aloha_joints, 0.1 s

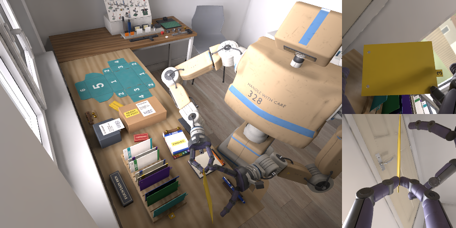R joints 59 39 -95 111 28 -18 -15, 490 -25 254, 68 74 0, -69 64 34, 0, tips 0 -5 145, 0 6 146. L joints 17 10 -51 111 34 -30 143, 518 55 236, 95 -32 -3, -18 -61 77, 126, tips 0 91 136, 0 -90 136. Torso joints 426. Base. Camera 861 111 914, -52 -45 -72, -70 71 7
[0.299, 0.172, -0.894, 1.937, 0.597, -0.516, 2.496, 1.00, 0.000, 0.091, 0.136, 0.000, -0.090, 0.136, 1.034, 0.673, -1.653, 1.943, 0.491, -0.314, -0.267, 0.00, 0.000, -0.005, 0.145, 0.000, 0.006, 0.146, 0.426, 0.000, 0.000, 0.000]

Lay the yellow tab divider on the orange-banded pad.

[0.350, 0.174, -0.878, 1.849, 0.514, -0.482, 2.614, 1.00, 0.000, 0.091, 0.135, 0.000, -0.090, 0.136, 1.034, 0.673, -1.652, 1.942, 0.491, -0.313, -0.267, 0.00, 0.000, 0.020, 0.128, 0.000, -0.031, 0.117, 0.426, 0.000, 0.000, 0.000]
